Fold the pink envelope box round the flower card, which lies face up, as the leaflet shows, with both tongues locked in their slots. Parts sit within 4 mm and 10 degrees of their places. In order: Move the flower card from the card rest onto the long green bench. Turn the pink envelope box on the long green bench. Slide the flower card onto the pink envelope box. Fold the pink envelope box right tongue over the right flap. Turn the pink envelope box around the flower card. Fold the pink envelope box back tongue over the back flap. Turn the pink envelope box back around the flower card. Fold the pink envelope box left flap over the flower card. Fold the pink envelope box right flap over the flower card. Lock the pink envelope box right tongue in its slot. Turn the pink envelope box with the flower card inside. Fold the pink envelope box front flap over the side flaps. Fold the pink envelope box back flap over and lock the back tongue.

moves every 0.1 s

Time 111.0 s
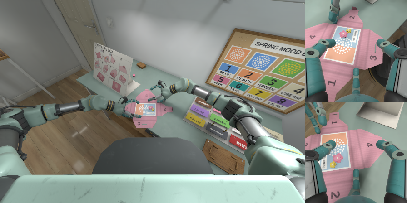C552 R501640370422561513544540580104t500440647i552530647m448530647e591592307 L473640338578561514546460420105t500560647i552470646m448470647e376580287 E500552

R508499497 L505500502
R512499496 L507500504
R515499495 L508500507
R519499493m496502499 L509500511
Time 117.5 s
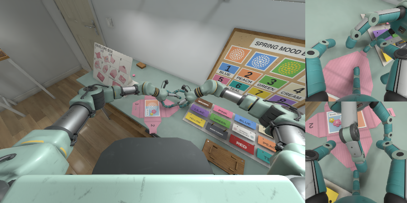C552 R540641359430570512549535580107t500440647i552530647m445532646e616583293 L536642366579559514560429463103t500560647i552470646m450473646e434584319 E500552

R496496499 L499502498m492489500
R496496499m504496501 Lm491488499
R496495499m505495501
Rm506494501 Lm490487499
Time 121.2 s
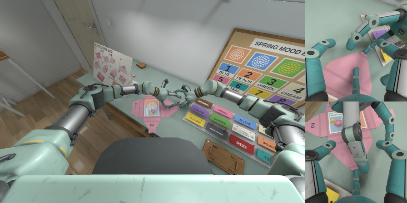C552 R540640359429570512549536579105t500440647i552530647m447531647e617583293 L536641366579559514560429464105t500560647i552470646m448470647e434583320 E500552

R494496499m501499500
R493497499m502499500
R493497499
R493498499m503498500
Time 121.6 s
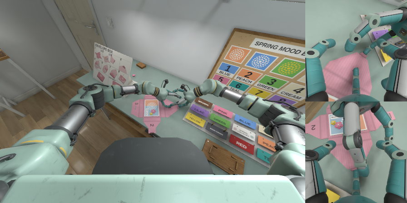C552 R538639359430570512549536580105t500440647i552530647m447531646e616583293 L536641366579559514560429463105t500560647i552470646m448470647e434583320 E500552

R494499499
R496499499
hold
Lm485485496
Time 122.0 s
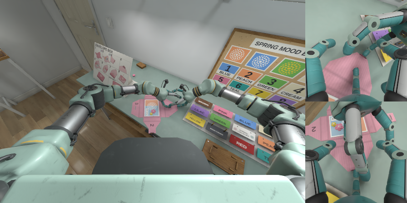C552 R536639359429570512549536580104t500440647i552530647m448530646e616583294 L536641366579559514560429464105t500560647i552470646m448470647e434584320 E500552

hold
hold
R498499499m500499501
R496500499
R494502499
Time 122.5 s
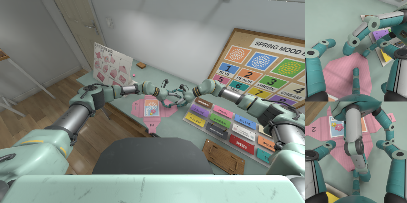C552 R536639359429570512549536580104t500440647i552530647m448530647e616583294 L536641366579559514560429464105t500560647i552470646m448470647e434584320 E500552

R494503499
R495504499
R496503499
R497502499
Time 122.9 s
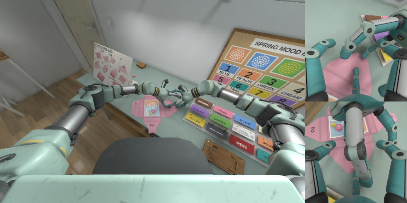C552 R535640359429570512549536580104t500440647i552530647m448530647e615584294 L536641366579559514560429463105t500560647i552470646m448470647e434583320 E500552

R498500500m499500500
R498495500
R498490500m499501500
R499486499
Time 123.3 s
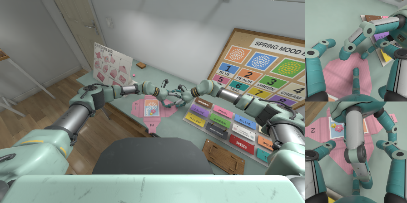C552 R534639359429570512549536580104t500440647i552530647m448529647e615583295 L536641366579559514560429463105t500560647i552470646m448470647e434583320 E500552

R502484499
R508485499
R515488500
R520493500 Lm485484496
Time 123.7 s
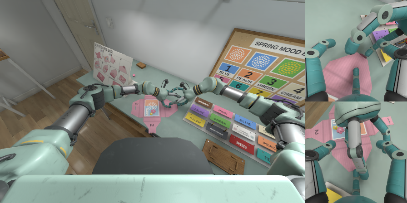C552 R537634359429570512549536580104t500440647i552530647m448530647e617581293 L536641366579559514560429463105t500560647i552470646m448470647e434584320 E500552

R521497500
R515499500
hold
hold
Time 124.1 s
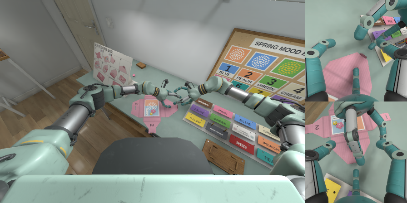C552 R543634359429569512549536580104t500440647i552530647m448530647e619580292 L536641366579559514560429463105t500560647i552470646m448470647e434583320 E500552

hold
L499502497
R499498499 L499499497
L499495497
L496492498
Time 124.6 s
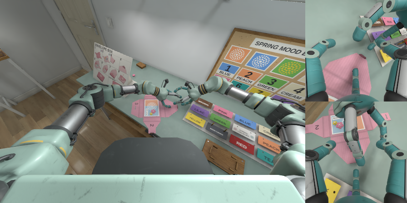C552 R543634359429570512549536579104t500440647i552530647m448530647e619580291 L536640366579559514560428463108t500560647i552470646m446466647e434583320 E500552

L489486500503501500500m488489496
L479483503506503501500m492493497
L467485508509506501500m498498499
R496499496 L457491511511508502500m509510502
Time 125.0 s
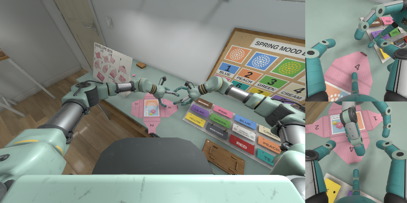C552 R543634359429570512549536580104t500440647i552530647m448530647e619579291 L530635367579559515559432457117t500560647i552470646m435456643e427579319 E500552

R483499486501500501500 L452496513512509502500m512513503
R468500475501500503500 L451498513512510503500
R458500468501500504500 L451498513512510503500m506506501
R456500465501500505500 L451498514512510503500
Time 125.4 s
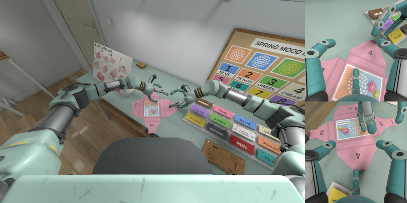C552 R533634351427567513548537580104t500440647i552530647m448530647e620582289 L512634373579560514555442440106t500560647i552470646m446469646e417581316 E500552

R455499465501500505500e495510500 L451498514512509502500
R455500465500500505500e493511502 L452498514512509502500
R455500465500500505500e490513504 L452498514513509503500
R457500467501500505500 L455498513512509503500
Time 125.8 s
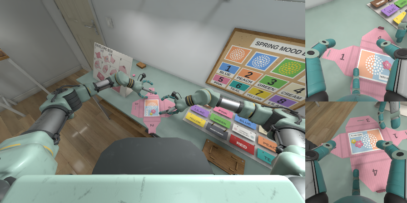C552 R517634339423563513546539580104t500440647i552530647m448530647e618586289 L494634379579560514549454426105t500560647i552470646m448470646e409581313 E500552

R471499477 L469499508508506502500
hold
L498499499501501500500
L501498499
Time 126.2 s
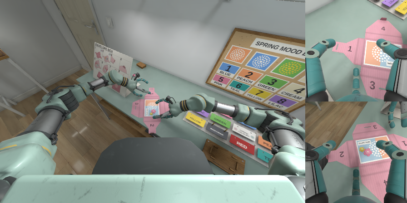C552 R510634333422560514545539580104t500440647i552530647m448530647e616588290 L486634381579560514545460420105t500560647i552470646m448470646e407581312 E500552

hold
hold
hold
R498506499 L501506498
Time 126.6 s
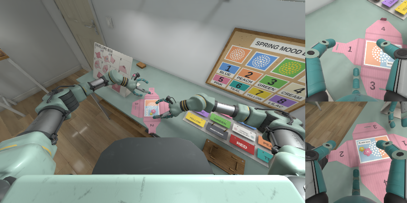C552 R510634334422560514545540580104t500440647i552530647m448530647e616588290 L486634381579560514545460420105t500560647i552470646m448470646e407581312 E500552

R497512500 L503512497
R497515500 L504515496
R497511501 L503511496
R496507502 L503506495
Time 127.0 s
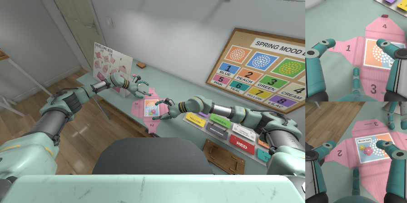C552 R509639334421560514544540580104t500440647i552530647m448530647e614591290 L488639380579560514545460420105t500560647i552470646m448470646e409584311 E500552

R495503502 L504502494
R496500503 L504500494
R497499502
L501499497m499499501
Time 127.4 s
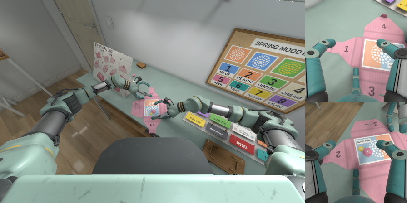C552 R508640336422561514545540580104t500440647i552530647m448529647e613592291 L489640379579560514545460420104t500560647i552470646m449470646e409585311 E500552

R498499500
Rm499502499 Lm498499501
R499499499
Rm498502499 L500499499500500500500m497500500
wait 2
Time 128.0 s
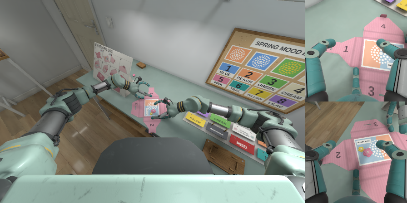C552 R507640336422560514545540580104t500440647i552530647m448530646e612592291 L489640379578560514545460420104t500560647i552470646m449470647e409585311 E500552

R500499498m498502500 Lm496499499
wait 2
L500499498
Rm497502500 Lm496498499
hold
Lm495498499
R500499499
R501499499m496501500 L499499498
R503499501 L497499496
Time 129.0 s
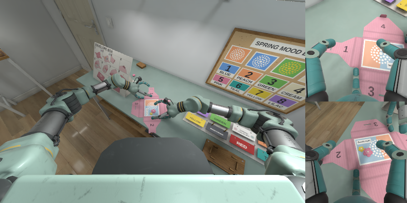C552 R508640336422560514544540580104t500440647i552530647m448530647e613592291 L489640379579560514545460420105t500560647i552470646m448470646e409585311 E500552

R504499503 L495499494
R506499505m496502500 L493499492
R509499507 L491499489m495498500
R511499511m497503500 L489499486
